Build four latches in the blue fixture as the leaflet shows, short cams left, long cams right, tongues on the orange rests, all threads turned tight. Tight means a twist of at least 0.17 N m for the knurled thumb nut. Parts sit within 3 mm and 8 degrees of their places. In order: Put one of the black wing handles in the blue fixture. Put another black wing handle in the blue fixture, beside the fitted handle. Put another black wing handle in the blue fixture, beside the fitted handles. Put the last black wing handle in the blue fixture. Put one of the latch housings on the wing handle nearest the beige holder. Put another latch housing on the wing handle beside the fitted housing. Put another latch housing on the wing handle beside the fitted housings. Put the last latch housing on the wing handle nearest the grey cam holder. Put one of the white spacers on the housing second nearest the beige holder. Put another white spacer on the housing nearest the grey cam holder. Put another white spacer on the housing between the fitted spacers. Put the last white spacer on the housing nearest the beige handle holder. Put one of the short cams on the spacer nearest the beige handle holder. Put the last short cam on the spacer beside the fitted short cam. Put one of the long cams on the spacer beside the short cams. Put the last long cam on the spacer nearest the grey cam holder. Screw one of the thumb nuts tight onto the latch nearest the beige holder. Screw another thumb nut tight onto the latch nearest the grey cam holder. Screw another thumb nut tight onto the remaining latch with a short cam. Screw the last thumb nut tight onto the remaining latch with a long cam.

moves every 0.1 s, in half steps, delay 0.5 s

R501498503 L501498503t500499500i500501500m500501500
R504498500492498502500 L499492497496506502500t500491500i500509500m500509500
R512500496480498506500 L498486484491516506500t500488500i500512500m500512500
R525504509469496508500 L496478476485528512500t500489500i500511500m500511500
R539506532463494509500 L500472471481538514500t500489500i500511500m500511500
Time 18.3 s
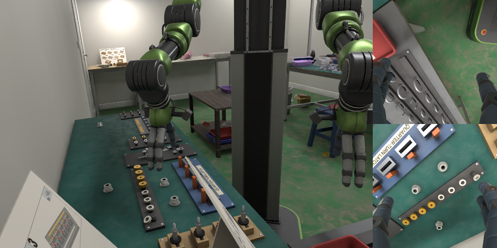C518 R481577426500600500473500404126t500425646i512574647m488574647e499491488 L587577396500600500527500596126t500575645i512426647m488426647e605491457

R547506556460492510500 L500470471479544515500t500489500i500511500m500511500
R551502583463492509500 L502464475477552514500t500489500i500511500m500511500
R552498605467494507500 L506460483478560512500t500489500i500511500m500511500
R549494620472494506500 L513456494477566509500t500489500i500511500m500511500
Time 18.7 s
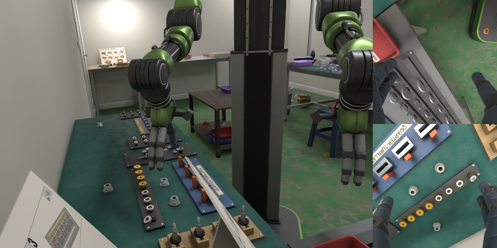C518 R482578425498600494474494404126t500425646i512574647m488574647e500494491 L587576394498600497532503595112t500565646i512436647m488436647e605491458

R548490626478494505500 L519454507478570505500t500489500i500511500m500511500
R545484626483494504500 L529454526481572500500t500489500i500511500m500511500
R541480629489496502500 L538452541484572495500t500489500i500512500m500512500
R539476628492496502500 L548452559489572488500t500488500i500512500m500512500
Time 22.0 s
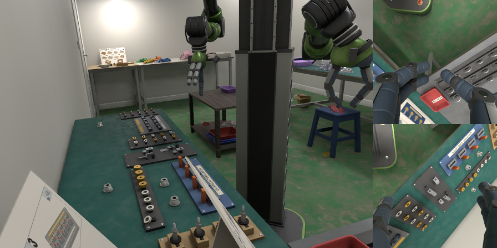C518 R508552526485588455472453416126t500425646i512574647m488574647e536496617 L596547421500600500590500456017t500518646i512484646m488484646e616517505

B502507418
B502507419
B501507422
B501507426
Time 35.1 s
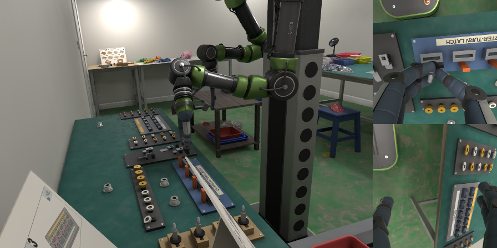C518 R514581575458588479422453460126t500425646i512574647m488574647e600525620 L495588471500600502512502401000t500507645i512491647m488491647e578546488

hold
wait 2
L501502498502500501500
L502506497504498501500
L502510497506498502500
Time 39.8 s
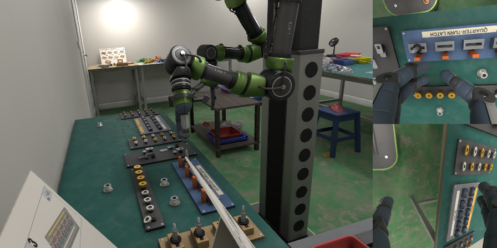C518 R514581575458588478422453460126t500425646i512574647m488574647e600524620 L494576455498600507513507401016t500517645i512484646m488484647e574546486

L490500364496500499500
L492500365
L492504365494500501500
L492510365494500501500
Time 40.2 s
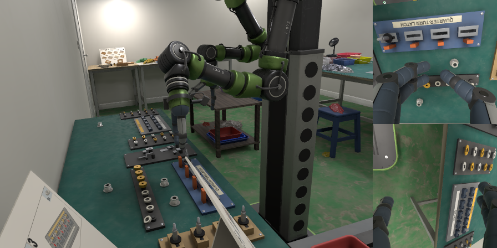C518 R514581575458588478422453460126t500425646i512574647m488574647e600524620 L492573432499600505513505401016t500517645i512484646m488484647e566545481

L491522367
L490536371496500499500
L492554382
L494570401494500501500
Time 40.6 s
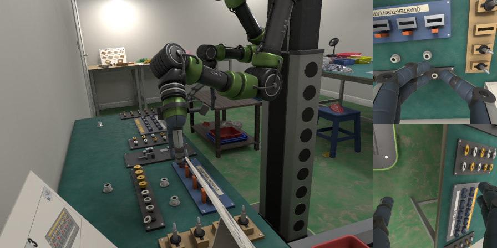C518 R514581575458588479422453460126t500425646i512574647m488574647e600524620 L491573409500600504513504401016t500517645i512484646m488484647e558542472

L496572429
L497562459
L500544483
hold
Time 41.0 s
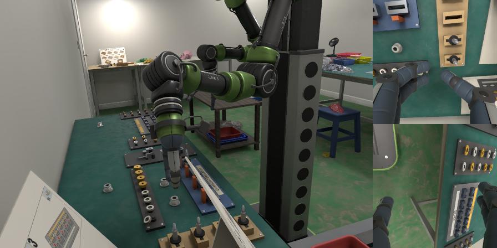C518 R514581575458588479422453459126t500425646i512574647m488574647e600524620 L489577386500600502513502401016t500517645i512484646m488484647e551537460

hold
L500502503
hold
hold
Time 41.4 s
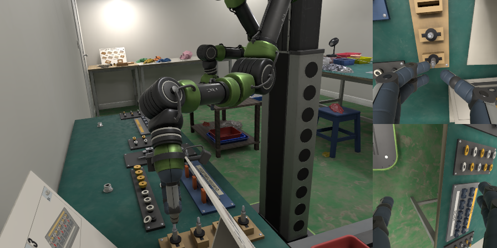C518 R514581575458588479422453459126t500425646i512574647m488574647e600524620 L488588373500600500513500401016t500517645i512484646m488484647e547532452

hold
hold
L500496503
hold
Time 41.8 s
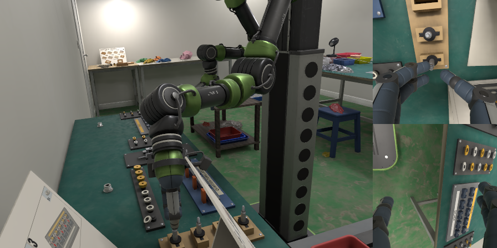C518 R514581575458588479422453459126t500425646i512574647m488574647e600524620 L488591373500600500513500401016t500517645i512484646m488484647e547532452

hold
L500498503
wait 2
L502510504
L504520505501502498500
L505532503
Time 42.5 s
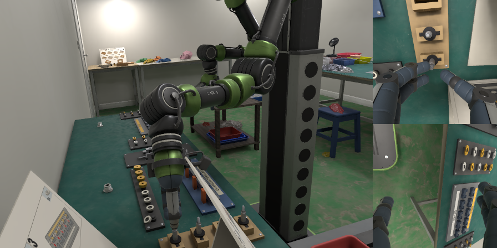C518 R514581575458588479422453459126t500425646i512574647m488574647e600524620 L488590373500600500513500401016t500517645i512484646m488484647e547532452

L502534501
L502534501
L502528501
hold
L502508501
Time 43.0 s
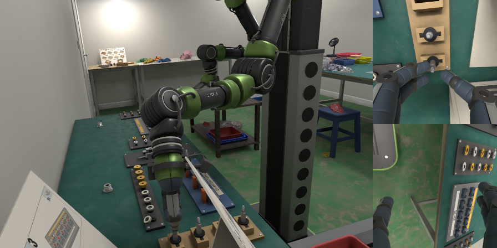C518 R514581575458588479422453459126t500425646i512574647m488574647e600524620 L488593374500600500512500401016t500517645i512484646m488484647e547532452

hold
hold
hold
Lt500497500i500503500m500504500
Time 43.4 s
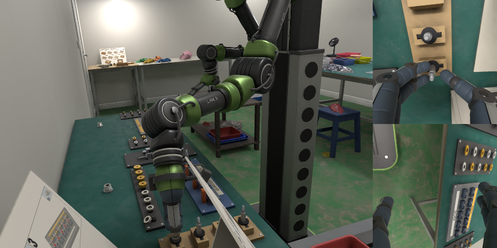C518 R514581575458588479422453459126t500425646i512574647m488574647e600524620 L488598374501600500512500401016t500517645i512484646m488484647e547531452

Lt500496500i500504500m500505500
Li500504500m500505500
Lt500496500i500504500m500505500
Lt500496500i500504500m500505500
Lt500496500i500504500m500505500
Lt500496500i500504500m500506499
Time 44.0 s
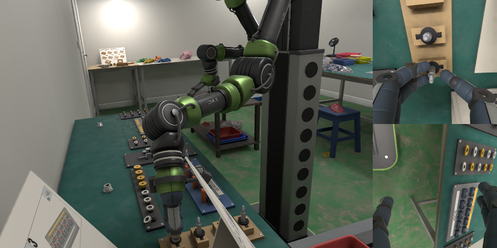C518 R514581575458588479422453459126t500425646i512574647m488574647e600524620 L488599373500600500512500401015t500517645i512485646m488485647e546531451

Lt500496500i500505500
Lt500500501i500502500m500501499
Lt500498499i500501499m500502499
hold
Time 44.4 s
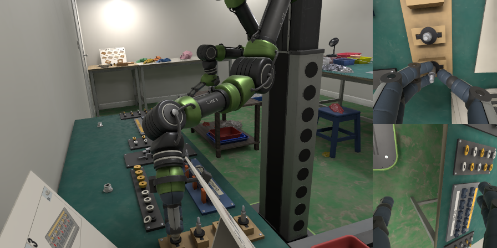C518 R514581575458588479422453459126t500425646i512574647m488574647e600524620 L488599374500600500512500401005t500512645i512489646m488490647e546531451

Lt500496498i500503499m500504499
Lt500497499
hold
hold
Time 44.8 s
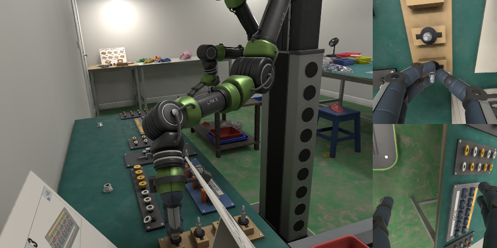C518 R514581575458588479422453459126t500425646i512574647m488574647e600524620 L488599374500600500512500401000t500509646i512492647m488494647e546531452

hold
L500494503
L500474503
L503452507
L507428532
L511418564
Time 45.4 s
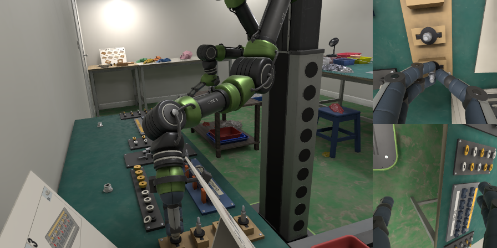C518 R514581575458588479422453459126t500425646i512574647m488574647e600524620 L488599374500600500512500401000t500509645i512492647m488495646e546531451

L516428599
L520448621502500501500
L523472635
L523486641
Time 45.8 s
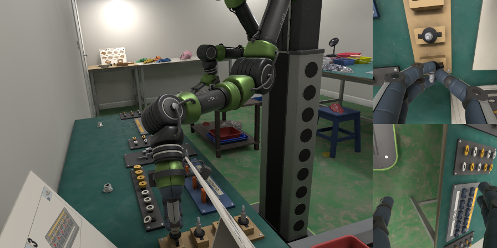C518 R513581575458588479422453459126t500425646i512574647m488574647e600524620 L488595374500600500512500401000t500509645i512492647m488496646e547532452

L524496644
L524498644503500500500
L524500644
L525500642503498500500
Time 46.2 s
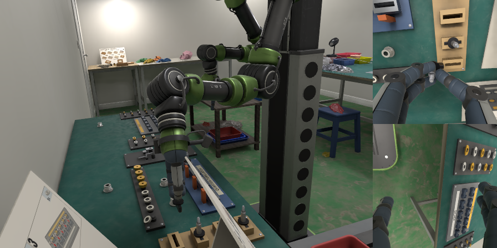C518 R514581575458588479422453459126t500425646i512574647m488574647e600524620 L491583393500600500512500401000t500509645i512492647m488496646e555539465

L524502644
L523504641
L523512635503500500500
L522522623
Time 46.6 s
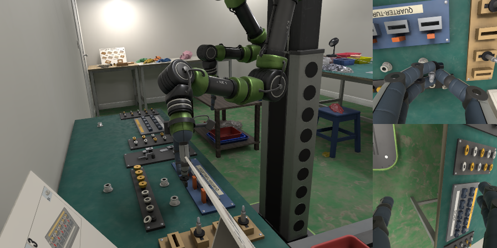C518 R513581575458588479422453459126t500425646i512574647m488574647e600525620 L494583414499600500512500401000t500509645i512492647m488496646e563543475

L516532589
L510534556
L504526525503500500500
hold
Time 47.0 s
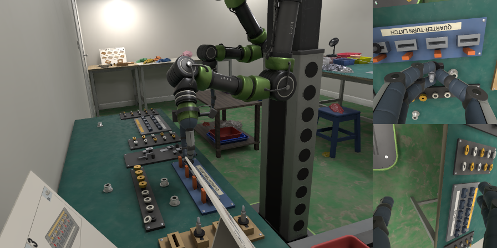C518 R514581575458588479422453460126t500425646i512574647m488574647e600525620 L498583438499600501513501401000t500509645i512492647m488496646e574546484

L500506503503500500500
hold
hold
hold
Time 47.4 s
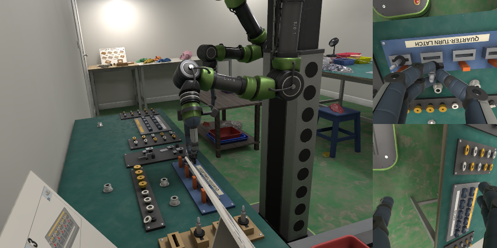C518 R514581575458588479422453460126t500425646i512574647m488574647e600525620 L501588453500600501513501401000t500509645i512492647m488496646e581546487

hold
hold
L501500498
hold
hold
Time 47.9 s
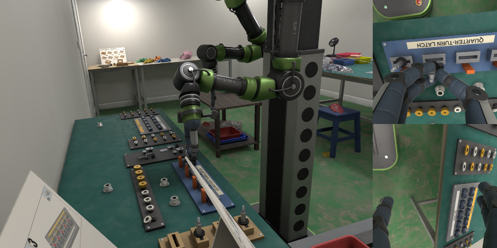C518 R514581575458588479422453460126t500425646i512574647m488574647e600524620 L501589453500600503513503401000t500509645i512492647m488496646e582546488

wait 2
L502502501500496500500
L500506500501494498500
L500510500501492498500
L501512498501492498500
L503512500
L502512501
L500512500500498500500
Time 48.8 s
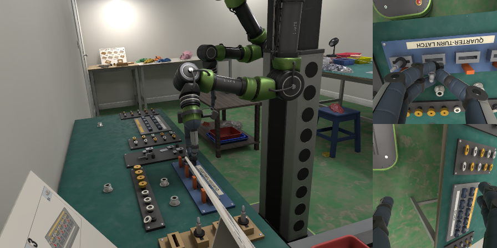C518 R514581575458588479422453460126t500425646i512574647m488574647e600524620 L501590453500600503514503401000t500509645i512492647m488496646e582546488

L500512500
L500512500
L500512500
L502514501
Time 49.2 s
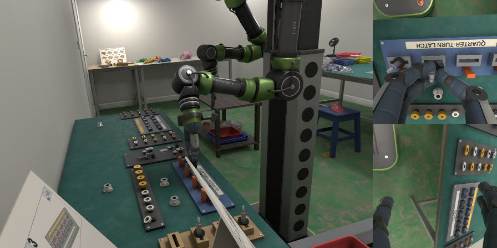C518 R514581575458588479422453460126t500425646i512574647m488574647e600525620 L501592453501600503517503402000t500509645i512492647m488496646e581546487

L502514501
L502512501
L500512500
L500512500
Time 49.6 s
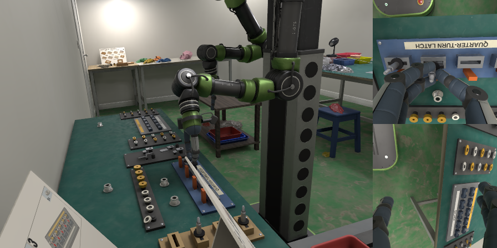C518 R514581575458588479422453460126t500425646i512574647m488574647e600525620 L501594453501600503518503402000t500509645i512492647m488496646e581546487

L501512498
L503512500
L503512500
L502508501
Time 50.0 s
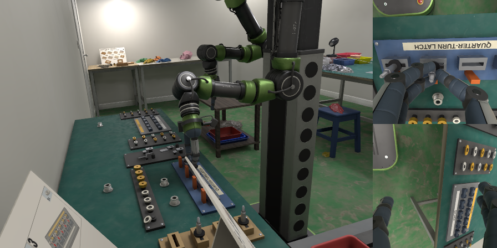C518 R514581575458588479422453460126t500425646i512574647m488574647e600525620 L501596453501600503518503402000t500509645i512492647m488496646e581546487

hold
hold
hold
Lt500498499i500501499m500501500
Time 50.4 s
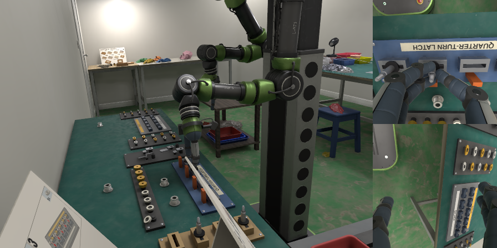C518 R514581575458588479422453460126t500425646i512574647m488574647e600524620 L501599453501600503518503402000t500509645i512492647m488496646e581546487

Lt500502499i500498499m500496500
Lt500506500i500494500m500491500
Lt500508500i500493500m500489500
Li500493501m500489501
Li500495500m500492501
Lt500501500i500498500m500498500
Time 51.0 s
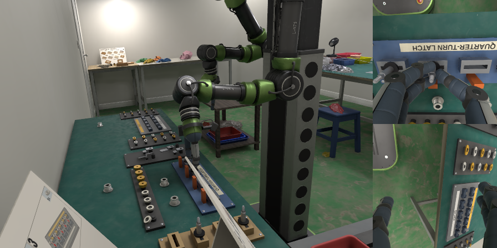C518 R514581575458588479422453460126t500425646i512574647m488574647e600524620 L501599453501600503518503402000t500509645i512492647m488496646e581546487

hold
L500488500
L500466500i500501500m500501500
L501442491
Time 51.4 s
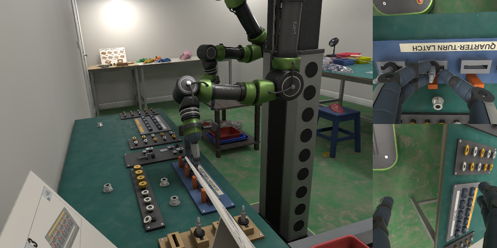C518 R514581575458588479422453460126t500425646i512574647m488574647e600525620 L501599453501600503518503402014t500516645i512485647m488485647e581546487

L502424477
L501424447498502499500
L501438411
L502460382498502499500
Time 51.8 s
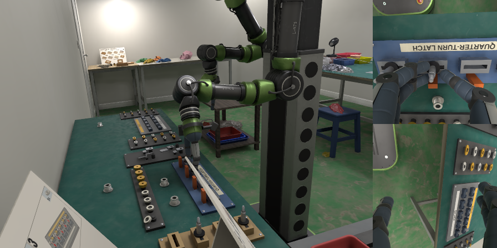C518 R514581575458588479422453460126t500425646i512574647m488574647e600525620 L501599453501600503518503402016t500517645i512484647m488484646e581546487

L502478365497502500500
L501490359
L501496359497504500500
L502498357
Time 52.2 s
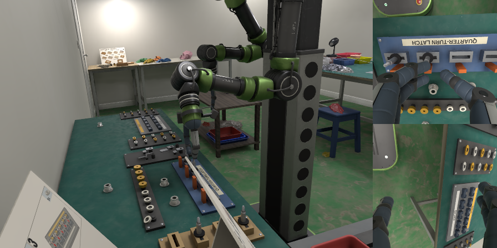C518 R514581575458588478422453460126t500425646i512574647m488574647e600524620 L501587448501600503518503402015t500517645i512485647m488484647e579546487

L504500359496504502500
L504500359
L503502360496502502500
L500510364497502500500
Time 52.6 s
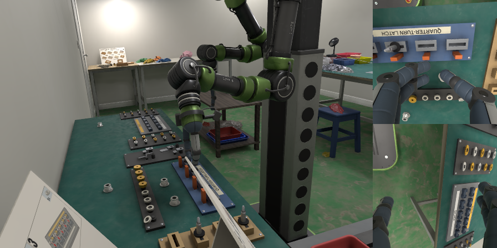C518 R514581575458588478422453460126t500425646i512574647m488574647e600524620 L501583425501600503516502401015t500517645i512485647m488484646e572546482

L502524372497504500500
L502534396
L501540432496502502500
L501532467
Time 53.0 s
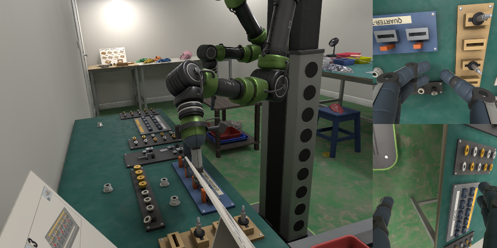C518 R514581575458588478422453460126t500425646i512574647m488574647e600524620 L501583401500600502515502401015t500517645i512485647m488484646e564543473

L501520488
hold
hold
hold
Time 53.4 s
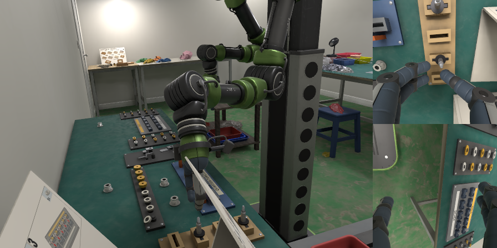C518 R514581575458588479422453459126t500425646i512574647m488574647e600524620 L501587380501600501513501401015t500517645i512485647m488484646e558539461

hold
hold
L500498503
hold
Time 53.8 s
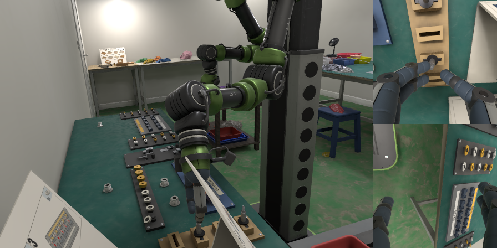C518 R514581575458588479422453459126t500425646i512574647m488574647e600524620 L501590377500600500513500401015t500517645i512485647m488484646e557538459

hold
L502508504
L504520505501502498500
L504532505
L503534502
L502532501
L502526501
L502518501
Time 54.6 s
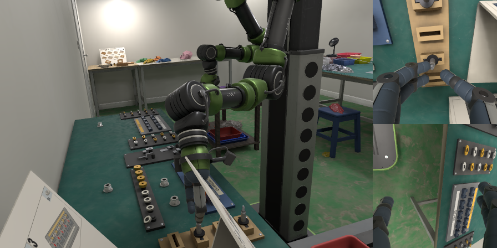C518 R514581575458588479422453459126t500425646i512574647m488574647e600525620 L501591377500600500513500401015t500517645i512485647m488484646e557538459

hold
hold
hold
hold
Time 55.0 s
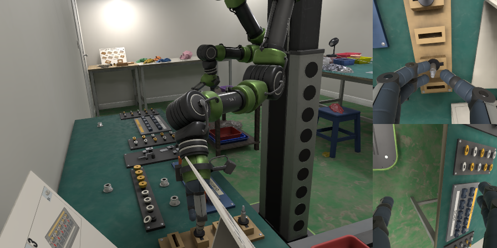C518 R514581575458588479422453459126t500425646i512574647m488574647e600525620 L501597378501600501512500401015t500517645i512485647m488484646e557538459

Lt500496500i500505500m500505500
hold
Lt500496500i500505500m500505500
Lt500496500i500505500m500505500
Lt500496500i500505500m500505500
Lt500496500i500505500m500505500
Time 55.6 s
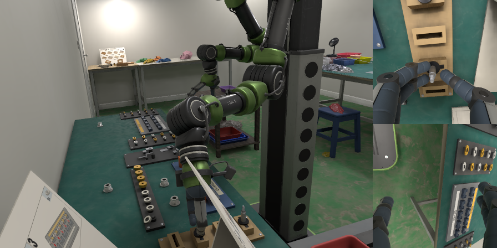C518 R514581575458588479422453459126t500425646i512574647m488574647e600524620 L501599378500600500512500401015t500517645i512485647m488484646e557538459

Lt500495500i500505500m500505500
Lt500498499i500502499m500502499
hold
hold
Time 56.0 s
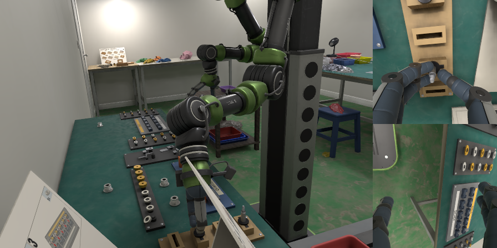C518 R514581575458588479422453459126t500425646i512574647m488574647e600525620 L501599378500600500512500401005t500512645i512490647m488490647e557538459

hold
hold
hold
hold
L502488501
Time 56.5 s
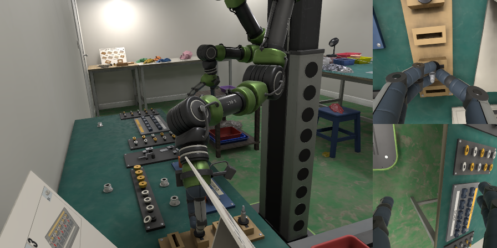C518 R514581575458588479422453459126t500425646i512574647m488574647e600525620 L501599378500600500512500401000t500510645i512493647m488492647e557538459

L502468501
L504446512
L504426532
L506424561
L507434591
L510456612502500501500
L512474623
